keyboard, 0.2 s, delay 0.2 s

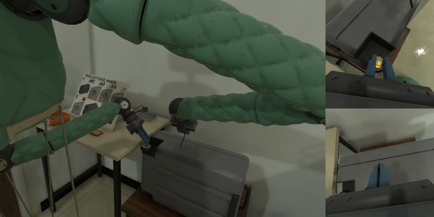R 146 436 870, 29 77 58, 89 0 -45, 4. L -47 502 891, 62 78 -9, -14 -1 -99, 18. Base. Camera 559, 2 35 94, 100 -7 0

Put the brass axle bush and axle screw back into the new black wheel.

R> x4 L> x18
